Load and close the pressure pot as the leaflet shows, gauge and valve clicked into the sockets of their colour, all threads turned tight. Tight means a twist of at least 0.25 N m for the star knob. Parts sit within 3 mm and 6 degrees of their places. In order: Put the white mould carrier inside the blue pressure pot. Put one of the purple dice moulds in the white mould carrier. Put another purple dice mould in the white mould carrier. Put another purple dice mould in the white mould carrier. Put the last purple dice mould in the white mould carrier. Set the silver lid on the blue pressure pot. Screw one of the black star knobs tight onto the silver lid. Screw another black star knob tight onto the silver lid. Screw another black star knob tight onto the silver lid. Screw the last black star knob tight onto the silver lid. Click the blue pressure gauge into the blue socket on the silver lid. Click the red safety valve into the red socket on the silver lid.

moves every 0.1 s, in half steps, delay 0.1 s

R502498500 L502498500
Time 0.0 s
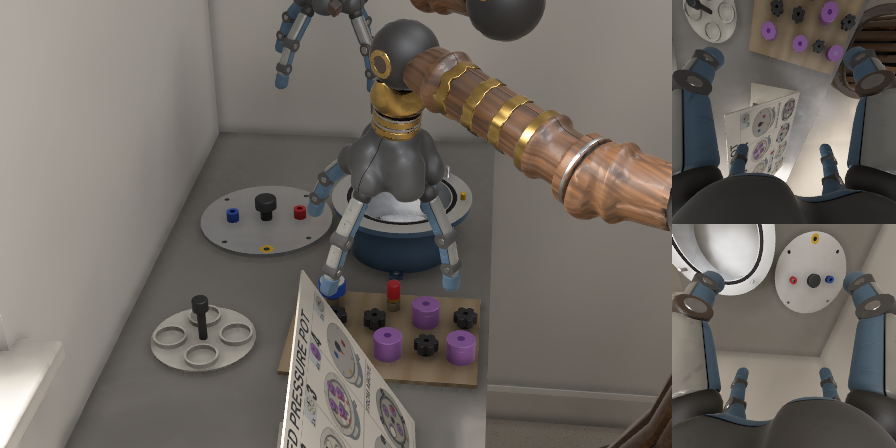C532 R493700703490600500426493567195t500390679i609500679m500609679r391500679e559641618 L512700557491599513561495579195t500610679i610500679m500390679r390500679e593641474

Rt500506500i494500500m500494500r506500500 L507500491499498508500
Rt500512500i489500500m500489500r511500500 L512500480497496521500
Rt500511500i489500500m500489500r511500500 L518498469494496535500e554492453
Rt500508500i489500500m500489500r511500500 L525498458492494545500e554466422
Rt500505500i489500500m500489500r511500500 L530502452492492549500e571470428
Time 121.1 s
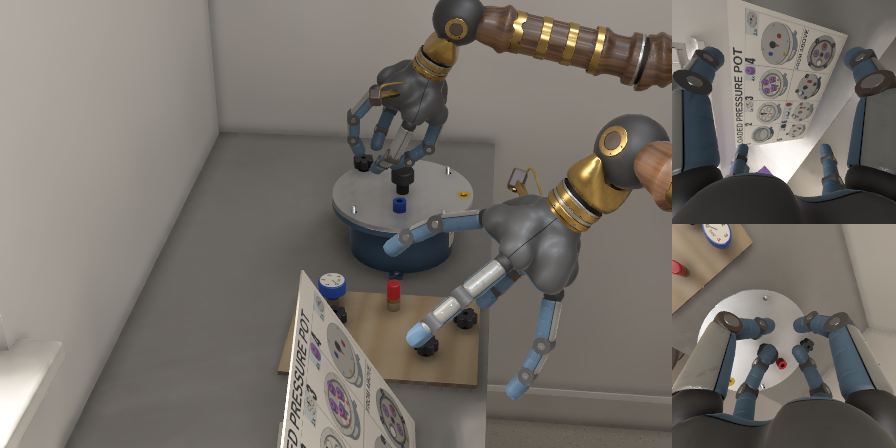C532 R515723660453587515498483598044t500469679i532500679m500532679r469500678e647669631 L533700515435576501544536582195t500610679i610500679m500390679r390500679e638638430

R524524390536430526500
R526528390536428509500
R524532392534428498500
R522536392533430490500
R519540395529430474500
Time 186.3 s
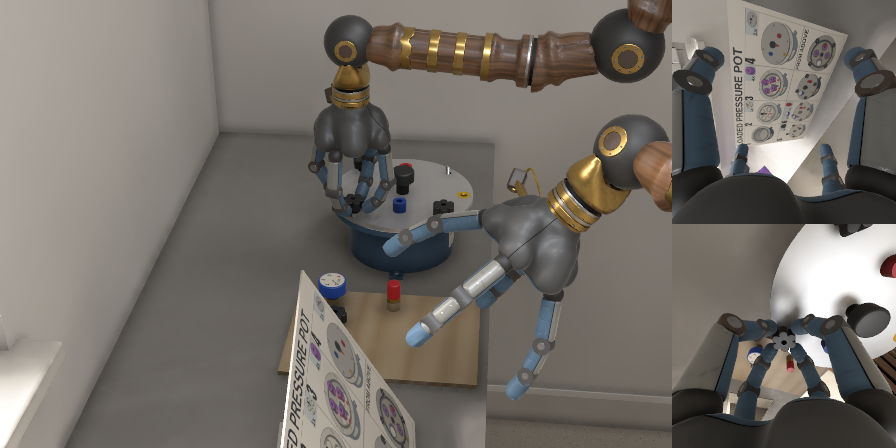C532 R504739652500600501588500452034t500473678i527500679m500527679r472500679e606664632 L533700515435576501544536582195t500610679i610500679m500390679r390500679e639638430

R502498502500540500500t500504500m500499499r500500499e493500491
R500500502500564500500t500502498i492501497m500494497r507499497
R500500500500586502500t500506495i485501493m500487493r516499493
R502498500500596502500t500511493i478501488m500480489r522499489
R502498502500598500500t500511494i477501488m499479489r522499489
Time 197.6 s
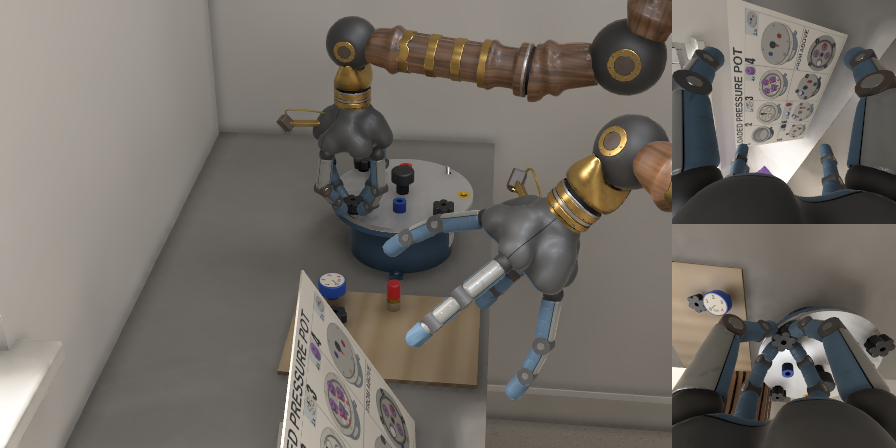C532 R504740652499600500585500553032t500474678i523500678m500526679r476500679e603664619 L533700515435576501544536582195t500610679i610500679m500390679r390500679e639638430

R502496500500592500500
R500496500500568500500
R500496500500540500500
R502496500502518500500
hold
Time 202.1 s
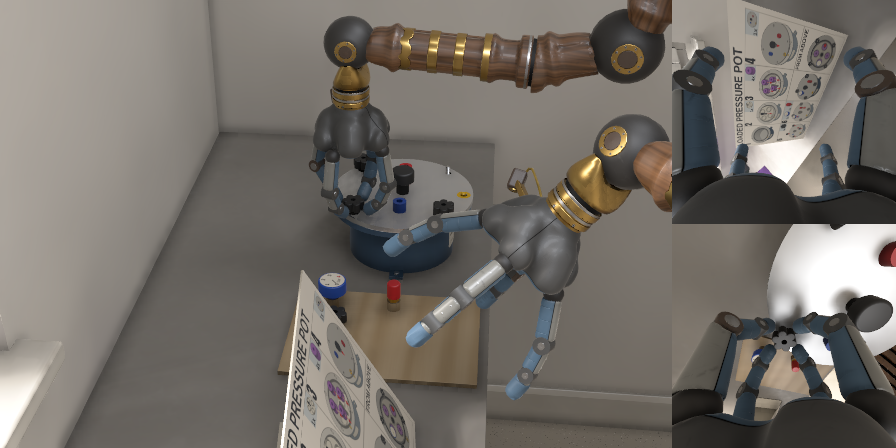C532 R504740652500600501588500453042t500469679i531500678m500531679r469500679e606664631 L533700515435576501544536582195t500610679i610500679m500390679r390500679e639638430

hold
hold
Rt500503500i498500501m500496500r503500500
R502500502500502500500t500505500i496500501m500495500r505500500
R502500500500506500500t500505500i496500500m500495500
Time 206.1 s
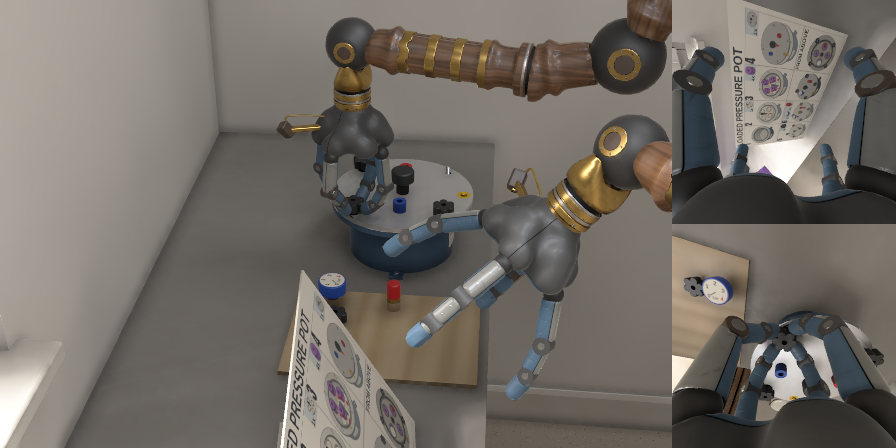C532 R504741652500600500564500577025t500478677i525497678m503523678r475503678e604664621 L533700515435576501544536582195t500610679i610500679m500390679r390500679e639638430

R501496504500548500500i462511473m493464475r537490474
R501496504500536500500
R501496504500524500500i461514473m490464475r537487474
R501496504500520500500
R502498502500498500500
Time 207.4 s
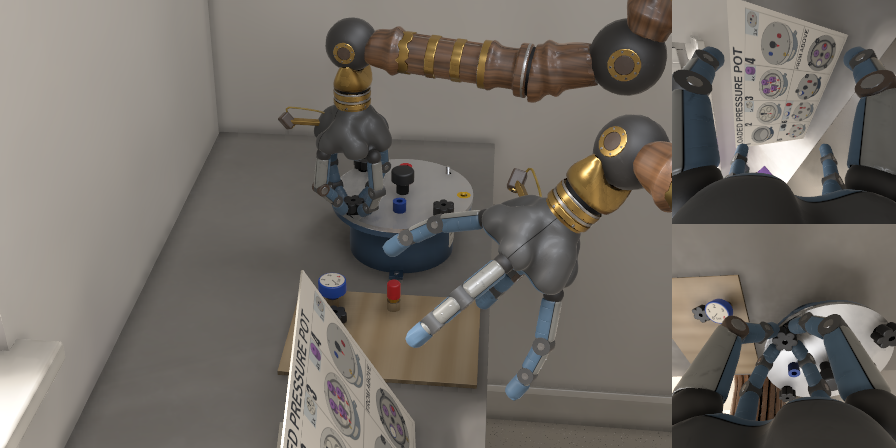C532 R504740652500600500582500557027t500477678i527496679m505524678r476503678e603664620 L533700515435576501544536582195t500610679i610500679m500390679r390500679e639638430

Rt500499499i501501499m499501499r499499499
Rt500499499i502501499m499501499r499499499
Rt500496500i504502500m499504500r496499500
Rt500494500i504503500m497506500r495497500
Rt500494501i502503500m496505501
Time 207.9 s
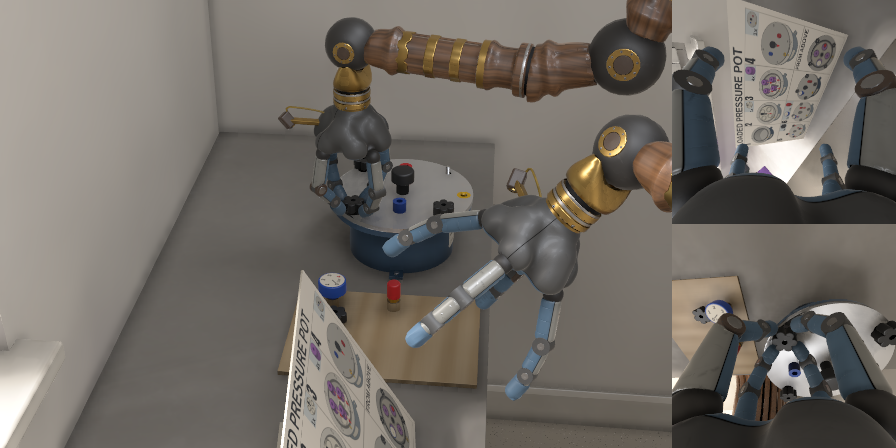C532 R504740652500600500583500556035t500473678i530497679m504528678r472503678e603663620 L533700515435576501544536582195t500610679i610500679m500390679r390500679e639638430

Rt500497501r498498501
R502498500r499499501
R502480500m499501500
R501458496500496500500
R497448478500474500500
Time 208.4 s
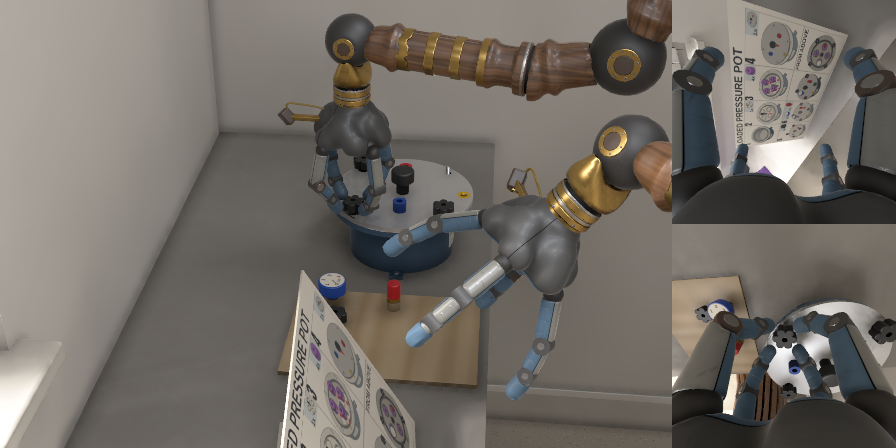C532 R504737652500600500583500556043t500469679i532500679m501532679r468501679e603664620 L533700515435576501544536582195t500610679i610500679m500390679r390500679e639638430

R492450455500446500500
R488478435500422500500
R486512421500406498500
R483536417500400498500
R483546417498400500500
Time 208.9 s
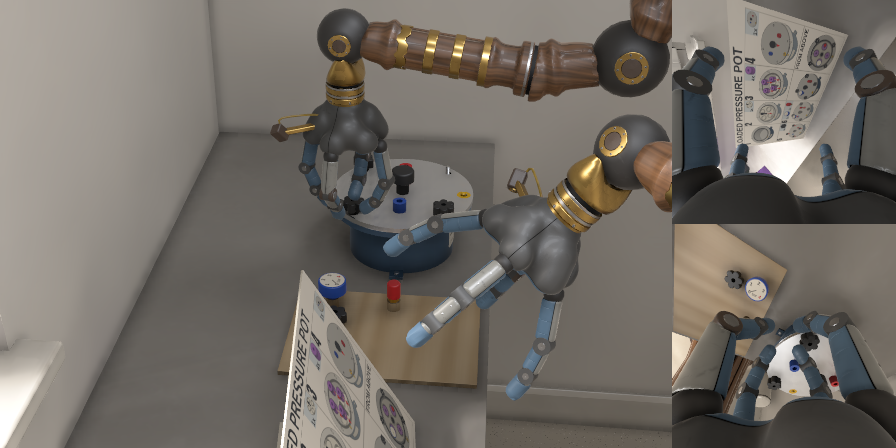C532 R500733636500600501531499595044t500469679i532500679m500532679r468500679e604664618 L533700515435576501544536582195t500610679i610500679m500390679r390500679e639638430

R485550417498400500500
R485550417498400500500
R486546423498408500500
R487542433498420500500
R492538453498440500500
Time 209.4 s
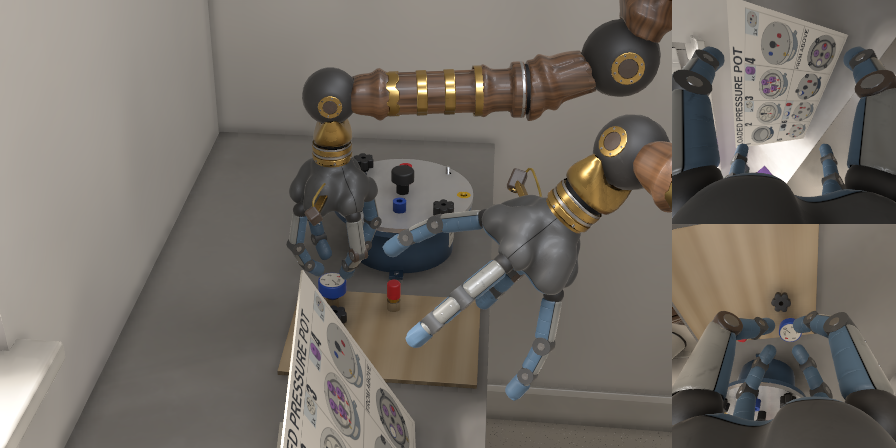C532 R496748612501600500438500578044t500469679i532500679m500532679r468500679e598661615 L533700515435576501544536582195t500610679i610500679m500390679r390500679e639638430

R496534472498464502500
R500522488498484502500
R502508498
hold
hold
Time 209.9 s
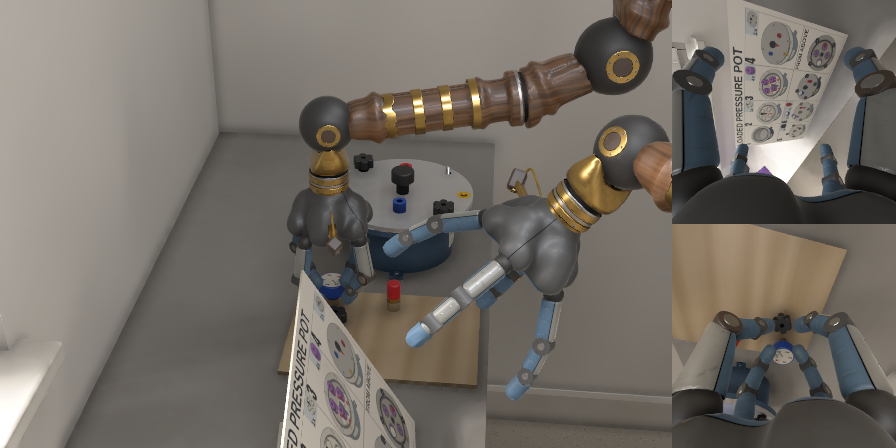C532 R495753607500600500425500566044t500469679i532500679m500532679r468500679e597661614 L533700515435576501544536582195t500610679i610500679m500390679r390500679e639638430

R504514501500498500500
R506530501500494500500
R506540501
R504540501500496502500
R502534502
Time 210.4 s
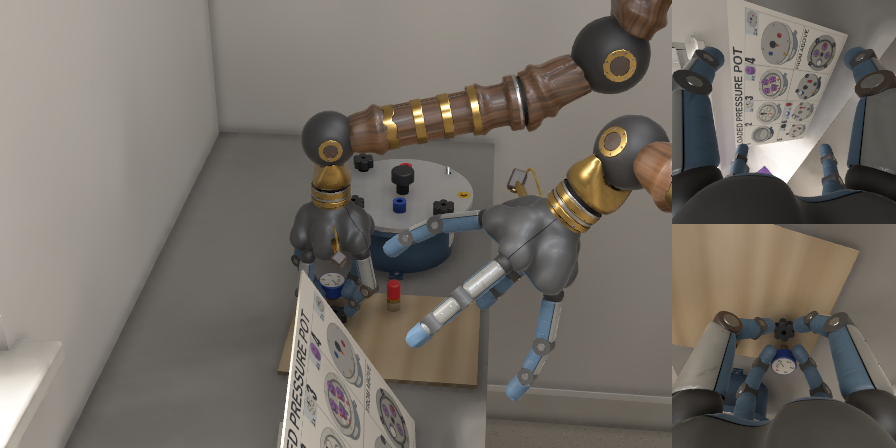C532 R496761607500600500423500564044t500469679i532500679m500532679r468500679e595660614 L533700515435576501544536582195t500610679i610500679m500390679r390500679e639638430

R502526502
hold
R504502501
hold
hold
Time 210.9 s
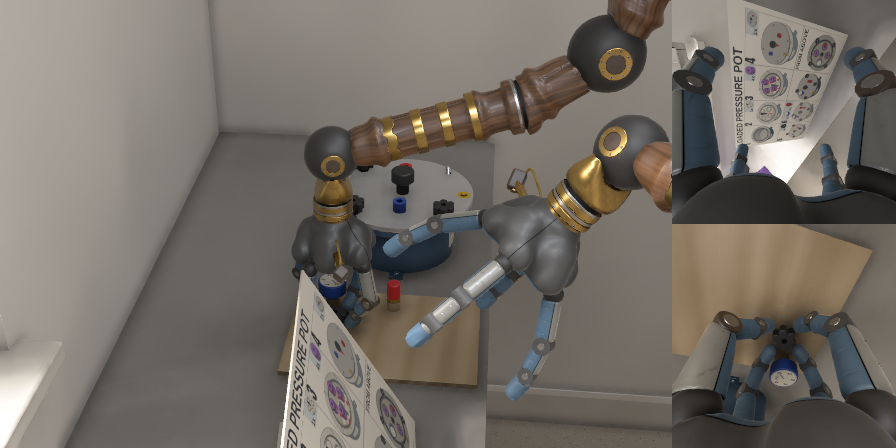C532 R496765607500600500423500563044t500469679i532500679m500532679r468500679e594660614 L533700515435576501544536582195t500610679i610500679m500390679r390500679e639638430

Rt500502500i498500500m500498500r503500500
Rt500504500i495500500m500496500r505500500
Rt500504500m500496500r505500500
Rt500504500i495500500m500495500r505500500
Rt500504500i495500500m500495500r505500500
Rt500504500i500501500m500495500r501500500
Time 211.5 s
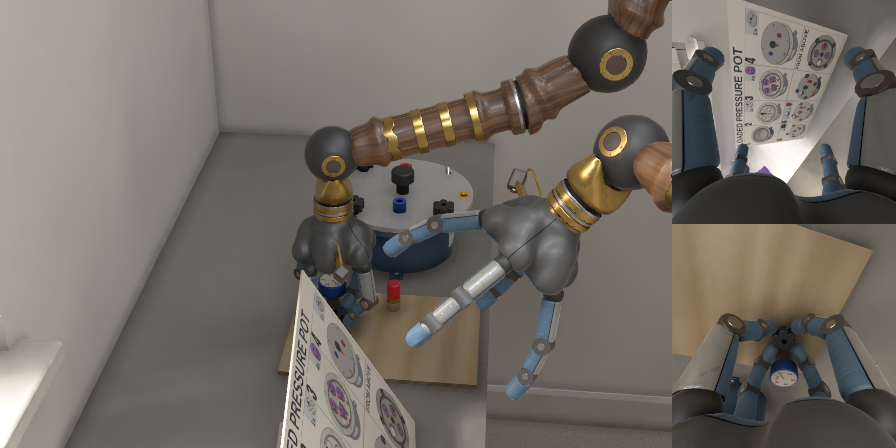C532 R496765607500600500423500563035t500473679i528500679m500528679r473500679e595660614 L533700515435576501544536582195t500610679i610500679m500390679r390500679e639638430

Rt500501500i498500499m500499500r503499499
Rt500505497i490500495m500492496r511499495
Rt500510494i482500491m500484491r518499491
Rt500514493i478500489m500480489r522500488
R500494500t500513493
R500476500i479501489
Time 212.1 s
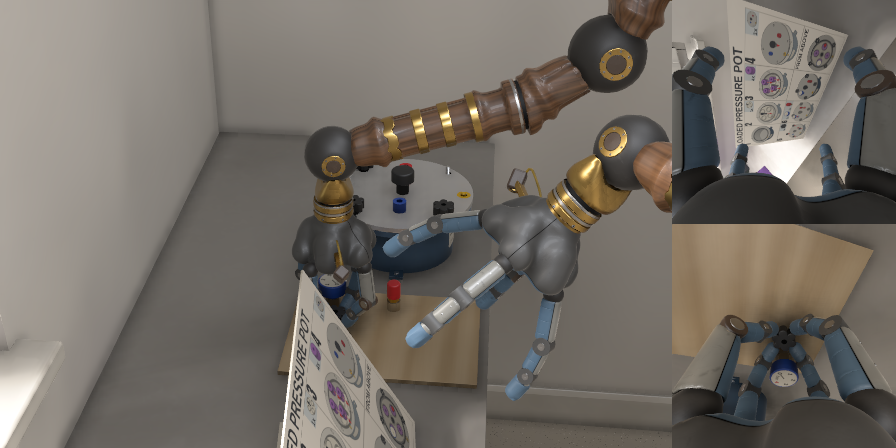C532 R496765607500600500423500563029t500476678i526499679m500524678r475501679e595660614 L533700515435576501544536582195t500610679i610500679m500390679r390500679e639638430

R502452504500498500500r521498488
R507426511500490500500i479502489
R515410522500478500500
R532412546500452498500
R547426570500428498500
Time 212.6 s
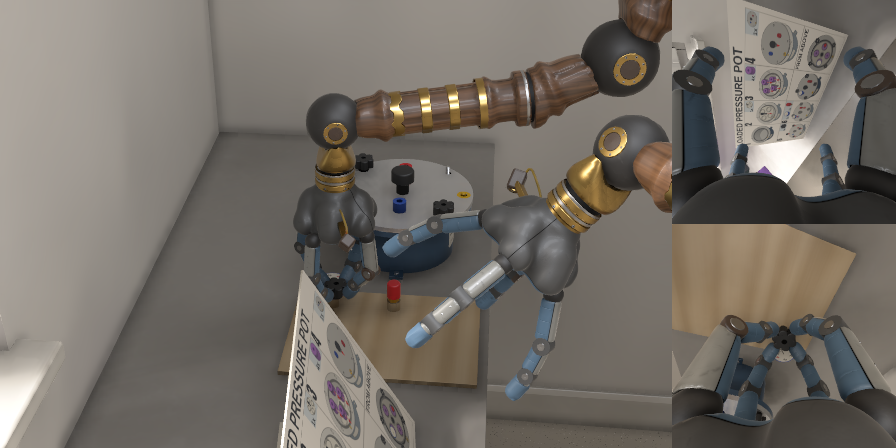C532 R497750609499600500418499557028t500476678i526499678m500524678r475501679e601662616 L533700515435576501544536582195t500610679i610500679m500390679r390500679e639638430

R553446580500420498500
R552462578500418498500
R550472576500418498500
R550476576500420498500
R550476574500422498500
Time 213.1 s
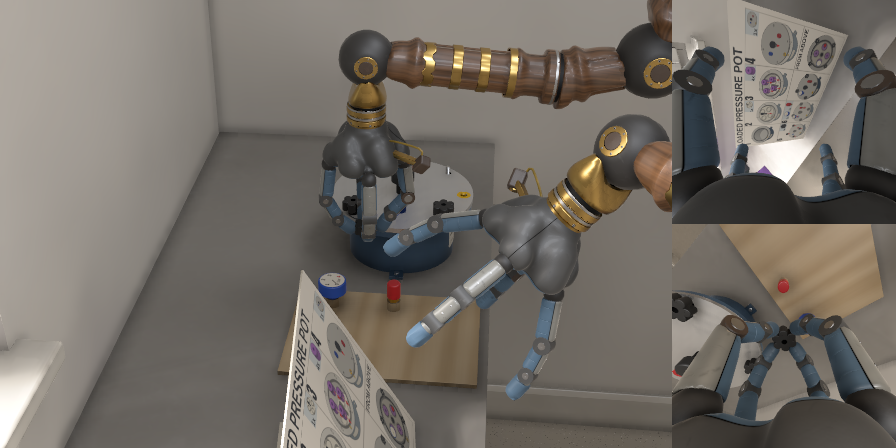C532 R510735629499600500401499487028t500476678i526499678m500524678r475501679e615667624 L533700515435576501544536582195t500610679i610500679m500390679r390500679e639638430

R550478574502422500500
R550478574502422500500
R550478572502422500500i479502489r521497489
R549478570500424498500
R547476570500426498500
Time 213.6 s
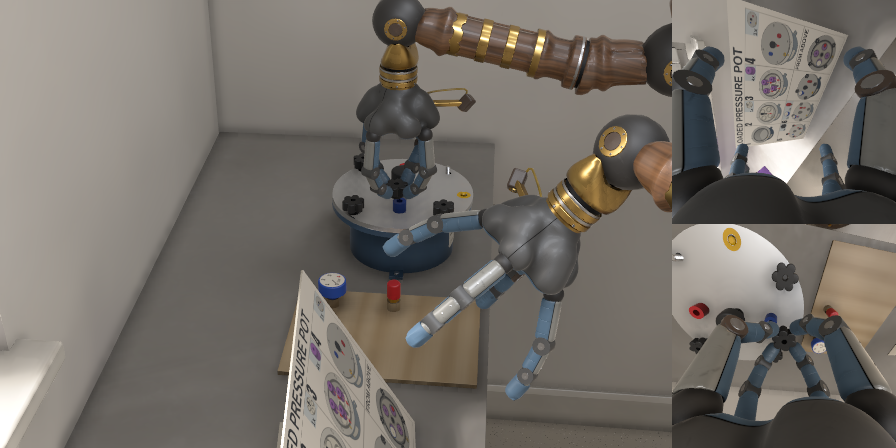C532 R523729649499600500436499423028t500476678i526499678m500524678r475501679e625669628 L533700515435576501544536582195t500610679i610500679m500390679r390500679e639638430

R547478570502424500500
R547478570502424500500
R547478568500426500500
R547484568500426500500
R547492566502426500500
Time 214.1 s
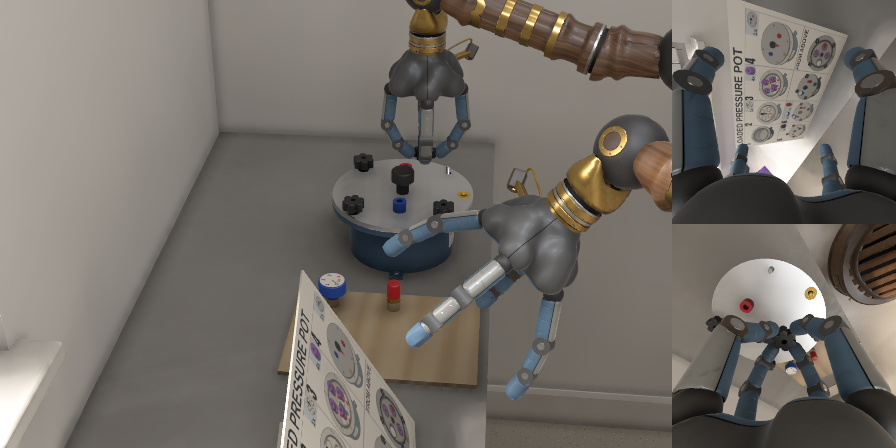C532 R537723670500600499510499400028t500476678i526499678m500524678r475501679e632669631 L533700515435576501544536582195t500610679i610500679m500390679r390500679e638638430

R545504565502432500500
R537530554500442500500
R529550541500454500500
R515552522502476500500
R505540505
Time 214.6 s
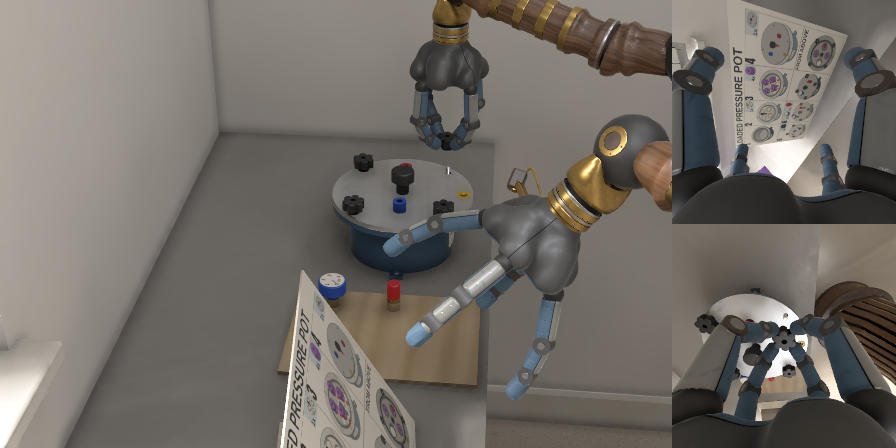C532 R546728684500600499558499419028t500476678i526499678m500524678r475501679e634669632 L533700515435576501544536582195t500610679i610500679m500390679r390500679e638638430

R502520498
hold
hold
hold
Ri479503489m501482490r521496489
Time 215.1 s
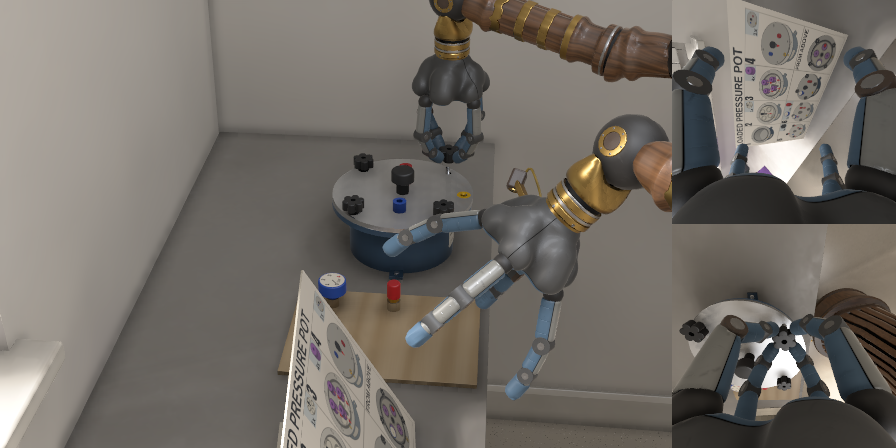C532 R546734685500600500560499420028t500476678i526499678m500524678r475501679e635669632 L533700515435576501544536582195t500610679i610500679m500390679r390500679e638638430

R500504500
R500510500
R500510500500498502500
R500510500
R502510500
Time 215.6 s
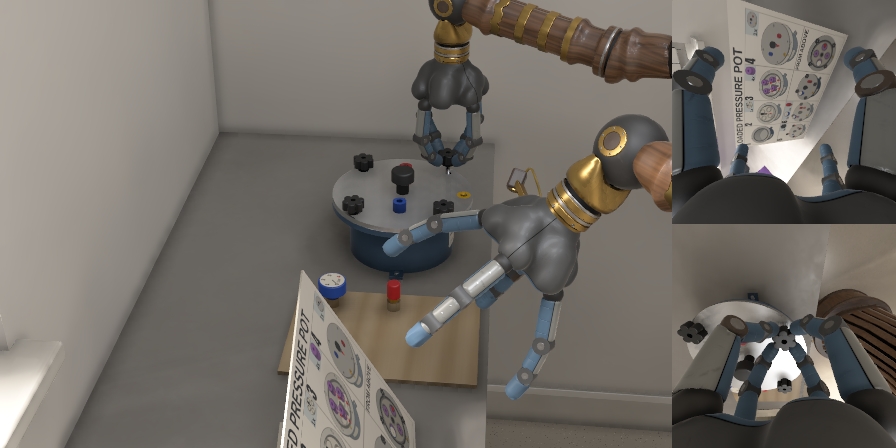C532 R546736685500600500561500421028t500476678i526500678m500524678r475500679e635669632 L533700515435576501544536582195t500610679i610500679m500390679r390500679e638638430

R502510500
R502510500
R502510500
hold
hold
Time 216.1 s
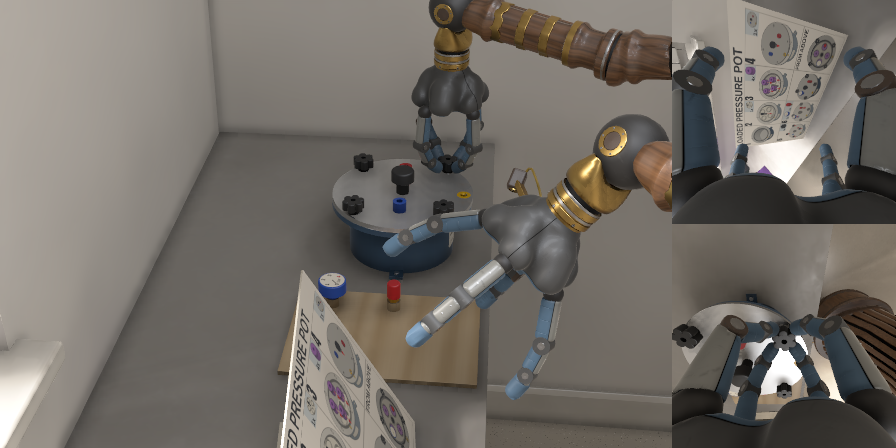C532 R546739685500600500561500421028t500476678i526500678m500524678r475500679e636669631 L533700515435576501544536582195t500610679i610500679m500390679r390500679e638638430

hold
R500498502500522500500
R500498502500548500500
R502498502500572500500
R502498502500588500500
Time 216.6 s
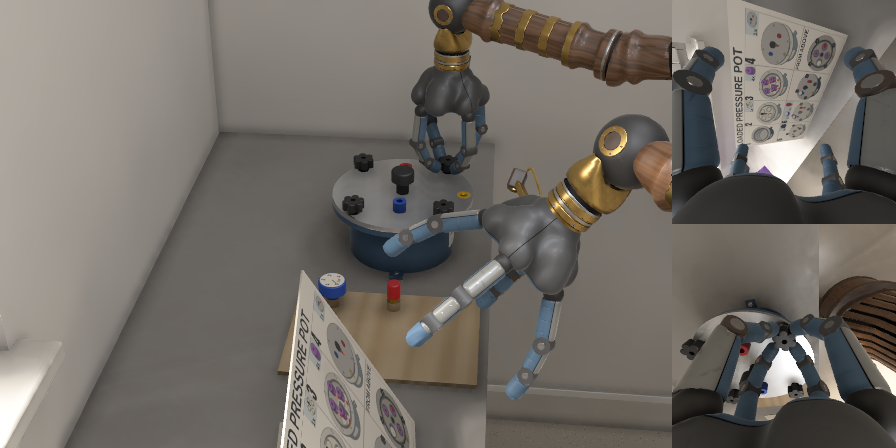C532 R546739685500600500532500405028t500476678i526499678m500524678r475501679e636669631 L533700515435576501544536582195t500610679i610500679m500390679r390500679e638638430

R502498502500594500500
R502498500500594500500
R502498500500594500500
R500498500500592500500
R500498500500592502500
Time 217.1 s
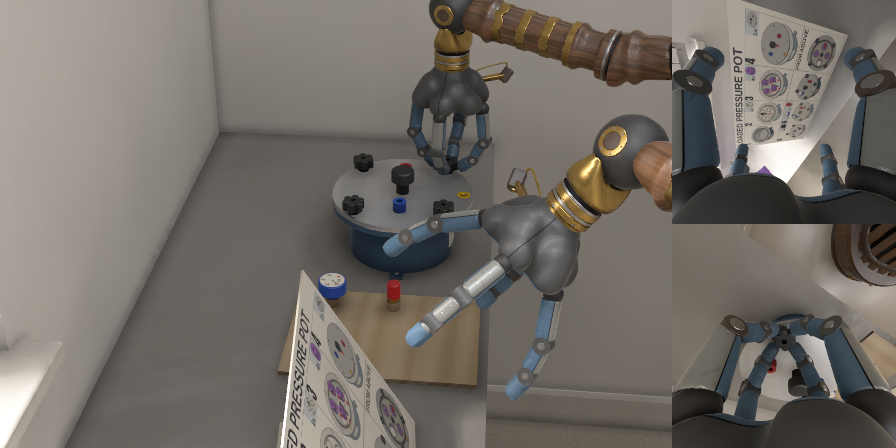C532 R546739685500600500454500411028t500476678i526499678m500524678r475501679e636669631 L533700515435576501544536582195t500610679i610500679m500390679r390500679e638638430

R502498500500594502500
R500498500500594500500
R500498500498594500500
R500498500498594502500
R500498500500594500500
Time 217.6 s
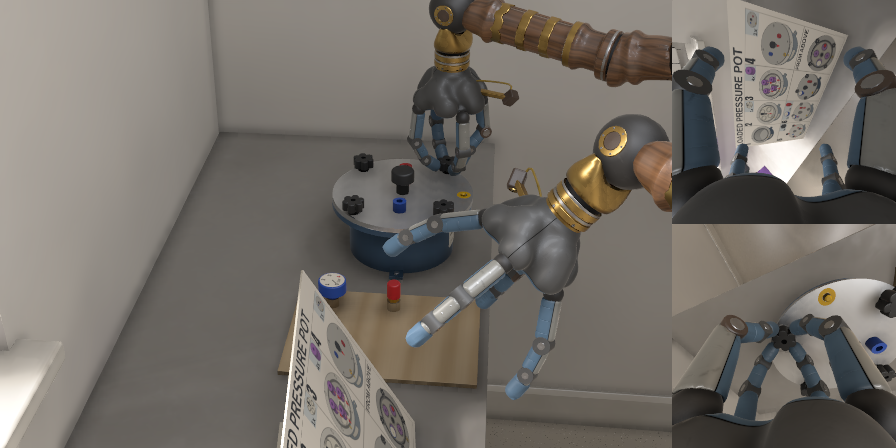C532 R546739685500600500402500481028t500476678i526499678m500524678r475500679e636669631 L533700515435576501544536582195t500610679i610500679m500390679r390500679e638638430

R500498500500594500500
R500498500500594502500
R500498500500592502500
R500498500498592502500
R500498500498594502500
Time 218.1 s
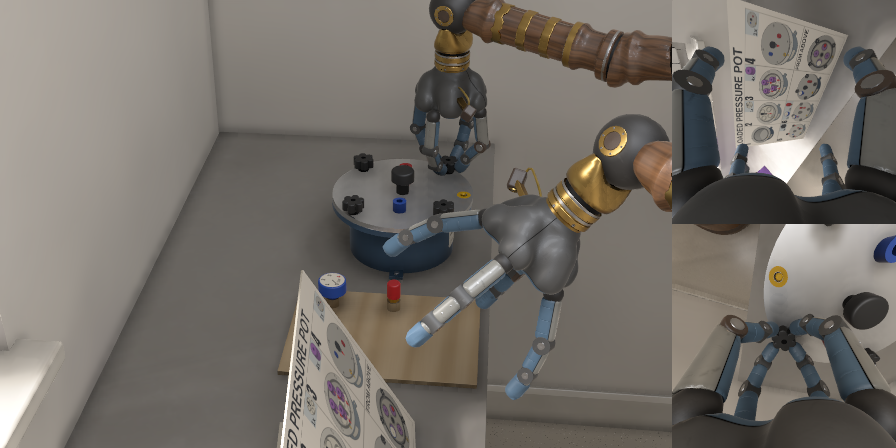C532 R546739685500600500429500571028t500476678i526499678m500524678r475500679e636670631 L533700515435576501544536582195t500610679i610500679m500390679r390500679e638638430

R500498500500594500500
R500498500500594500500
R500498500500594502500
R500498502500594502500
R500498502500592502500i479504489m502483491
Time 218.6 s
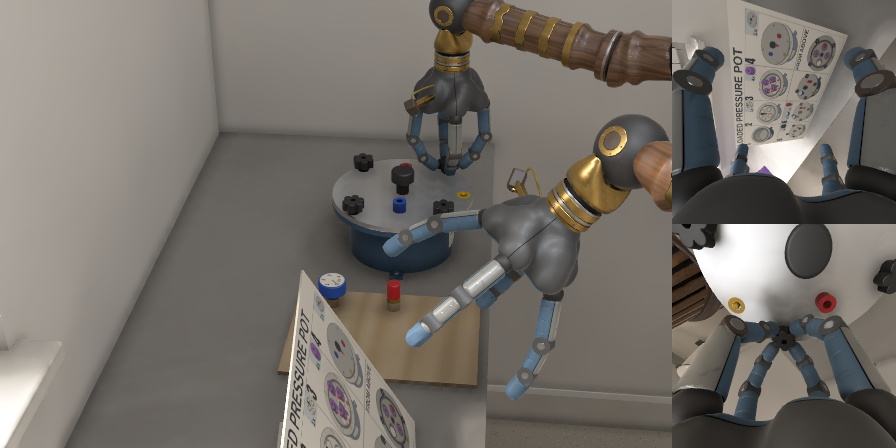C532 R546739685500600500503500600028t500476678i526499678m500524678r475500679e636670631 L533700515435576501544536582195t500610679i610500679m500390679r390500679e638638430

R500498502500592502500
R500498502500594500500
R500498502498594500500
R500498502500594502500
R500498502500594502500
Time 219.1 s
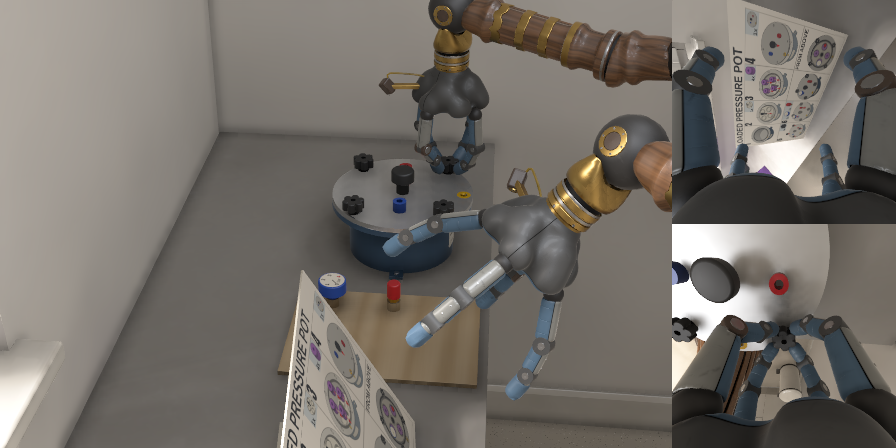C532 R546739685500600500585500553028t500476678i525500678m500524678r475500679e635669631 L533700515435576501544536582195t500610679i610500679m500390679r390500679e638638430

R500498502500594500500
R500498502500592500500
R500498502500586502500
R500498502500566502500
R500498502500534500500
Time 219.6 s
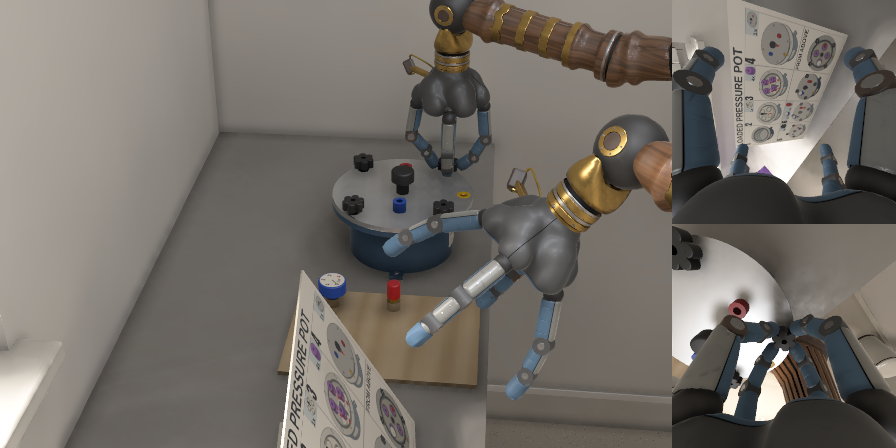C532 R546739685499600500598501481028t500476678i525500678m500524678r475500679e635670631 L533700515435576501544536582195t500610679i610500679m500390679r390500679e638638430

hold
hold
Rt500509495i483503492m502485493r518497491
R500498502500496500500t500504498i493501497m501494497r507499497
R500498502500494500500t500499500i501500500m500501500r499500500
R502498502500490500500t500499500r499500500
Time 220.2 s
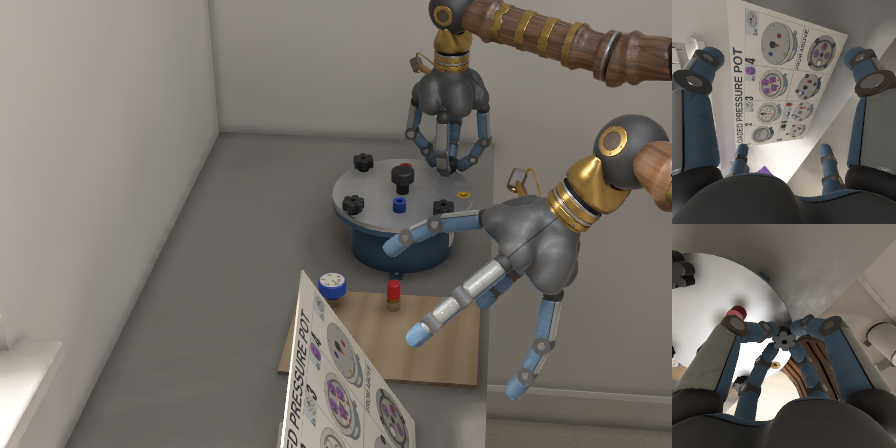C532 R546739685500600500596500473029t500476678i526500679m500525678r474501679e635669631 L533700515435576501544536582195t500610679i610500679m500390679r390500679e638638430

R502498502500476502500t500498500i502500500m500501500r499500500
R502500500500460502500t500498499i502500499m501501499r498500499
R502500500502436500500t500497500i503500500m502502499r497500499
R502500500502416500500m502502499
R502498502500408500500
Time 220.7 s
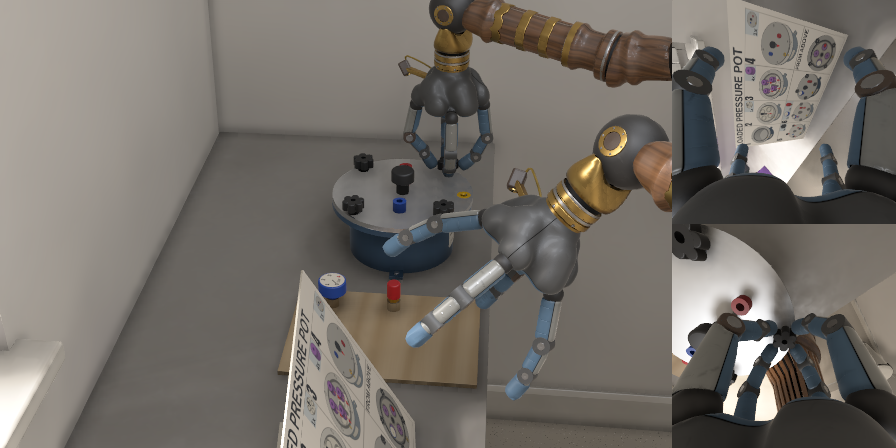C532 R546739685500600500600500504036t500473678i529500678m499529678r471501679e635669631 L533700515435576501544536582195t500610679i610500679m500390679r390500679e638638430

R502498502500406500500
R502500500500406500500t500498500i501500500
R502500500500406500500t500498501m500501501r499499500
R502498500500406500500t500498501
R502498500500408500500
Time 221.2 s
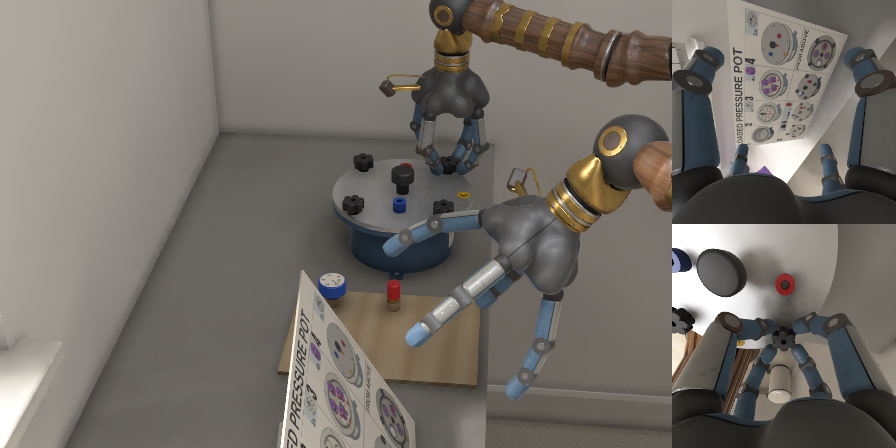C532 R546739685500600500552500586041t500470678i531500679m500530678r469500679e636670631 L533700515435576501544536582195t500610679i610500679m500390679r390500679e638638430

R502500500500408500500
R502500502500406500500
R502498502500406500500
R500498500500406500500
R500500500502406500500
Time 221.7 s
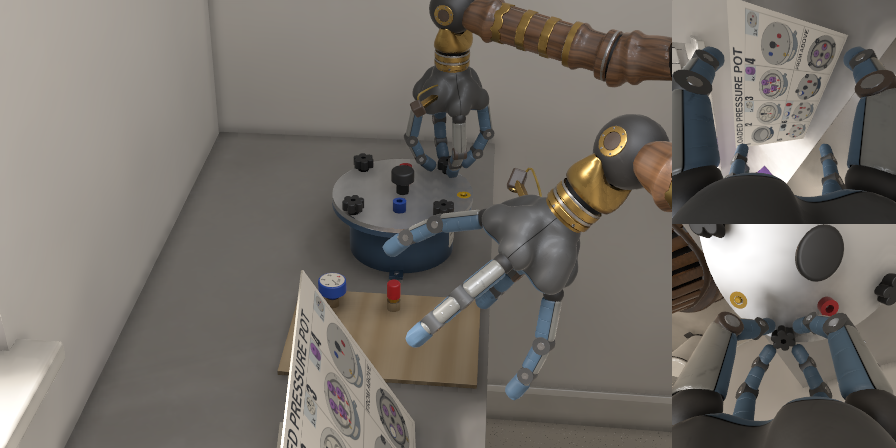C532 R546739685500600500466500594042t500469679i531500679m500531679r469500679e635669631 L533700515435576501544536582195t500610679i610500679m500390679r390500679e638638430

R502500500502408500500
R502498500500408500500
R502498502500406500500
R502500502500406500500
R502500500500408500500
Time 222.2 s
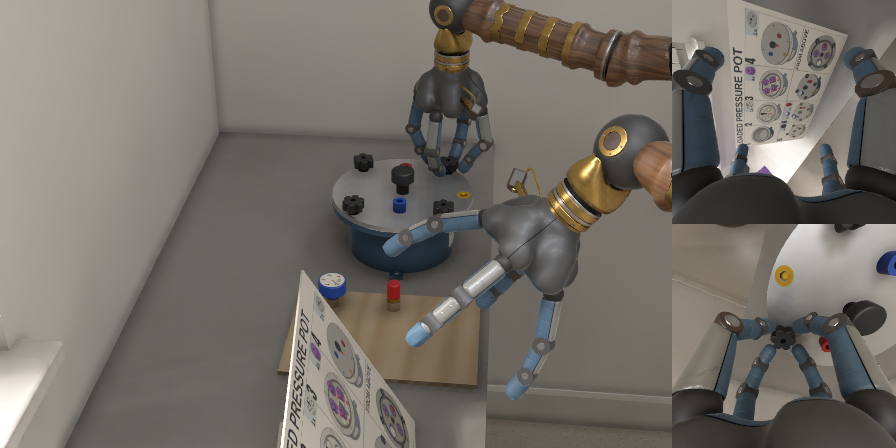C532 R546739685499600500408499540042t500469679i531500679m500531679r469500679e636669631 L533700515435576501544536582195t500610679i610500679m500390679r390500679e638638430

R502498500500408500500
R502498500502406500500
R502498500502406500500
R502500500500406500500
R502500500500408500500
